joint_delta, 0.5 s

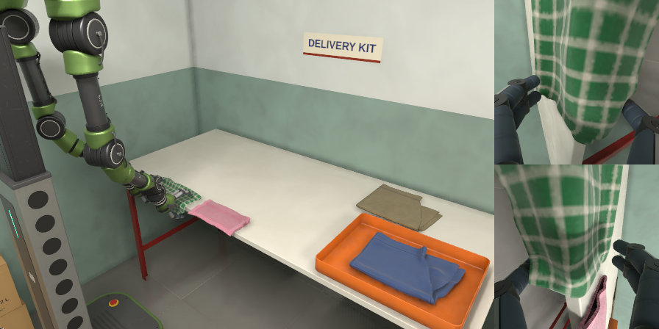R joints -24 -5 54 -18 -30 39, 466 -123 789, 88 -1 -47, 47 -1 88, 96, tips 0 -57 146, 12 56 147, -12 56 147. L joints -29 -2 52 -20 -31 44, 470 91 790, 88 -1 -47, -47 0 -88, 96, tips 0 57 145, 12 -56 146, -12 -56 146. Torso joints 843. Base. Camera -465 -1340 1704, 67 60 -43, 66 -75 -2

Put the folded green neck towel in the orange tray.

R503506495502500496500t500500500i500500500m500500500 L504505497503499494501t500500501i500500500m500499501 B500500500
